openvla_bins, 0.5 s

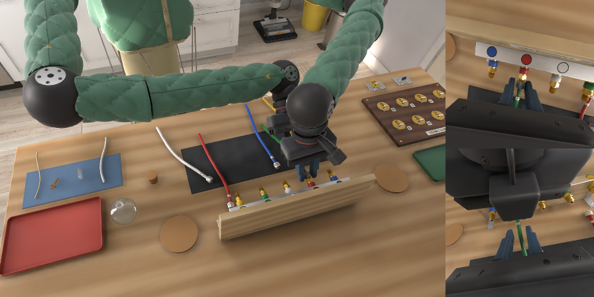R 192 26 722, 21 98 4, -96 21 -17, 26. L 206 62 694, 18 70 69, -95 30 -5, 21. Camera 675, 1 -59 -81

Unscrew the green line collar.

128 127 128 128 128 128 0 128 128 128 128 128 128 19
